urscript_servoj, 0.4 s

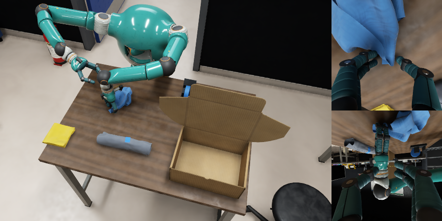R joints 126 103 -95 128 -22 24 28, 476 -122 163, 31 87 -38, -94 34 0, 34, tips 0 -26 146, 12 25 147, -12 25 147. L joints 129 35 -86 79 -76 85 118, 537 -28 22, 0 1 -100, 67 74 0, 42, tips 0 30 146, 12 -29 146, -12 -29 147. Torso joints 350. Base. Camera 1321 470 1184, -58 -15 -80, -25 97 1
servoj([2.1967, 1.8055, -1.6620, 2.2368, -0.3921, 0.4102, 0.4945]) # right
rq_move(186) # right
set_thumb([0.000, -0.026, 0.146]) # right
set_index([0.012, 0.025, 0.147]) # right
set_middle([-0.012, 0.025, 0.147]) # right
servoj([2.2482, 0.6076, -1.5055, 1.3716, -1.3320, 1.4810, 2.0617]) # left
rq_move(171) # left
set_thumb([0.000, 0.030, 0.146]) # left
set_index([0.012, -0.029, 0.146]) # left
set_middle([-0.012, -0.029, 0.147]) # left
set_torso([0.350])
set_base([0.000, 0.000, 0.0000])

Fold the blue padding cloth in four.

servoj([2.1956, 1.8035, -1.6619, 2.2340, -0.3904, 0.4109, 0.4926]) # right
rq_move(185) # right
set_middle([-0.012, 0.024, 0.147]) # right
servoj([2.2296, 0.6037, -1.5143, 1.3766, -1.3465, 1.4631, 2.0651]) # left
rq_move(170) # left
